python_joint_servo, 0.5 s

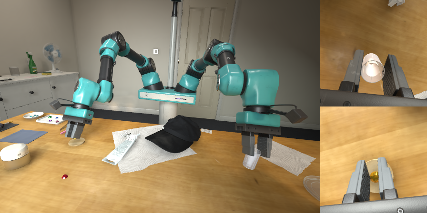R joints -1 66 73 -66 20 55, 884 -212 790, 52 -1 -85, -1 -100 0, 16. L joints 8 67 42 -24 44 15, 903 407 858, 42 3 -91, 23 -97 7, 32. Camera 1305 229 1089, -93 -22 -31, -24 97 4
right.servo_j([-0.010, 1.146, 1.278, -1.153, 0.340, 0.957])
right.gripper.move(0.016)
left.servo_j([0.134, 1.175, 0.737, -0.412, 0.770, 0.265])
left.gripper.move(0.032)

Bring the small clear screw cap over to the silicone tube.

right.servo_j([0.003, 1.160, 1.290, -1.215, 0.323, 1.014])
right.gripper.move(0.013)
left.servo_j([0.129, 1.151, 0.790, -0.408, 0.739, 0.279])
left.gripper.move(0.029)
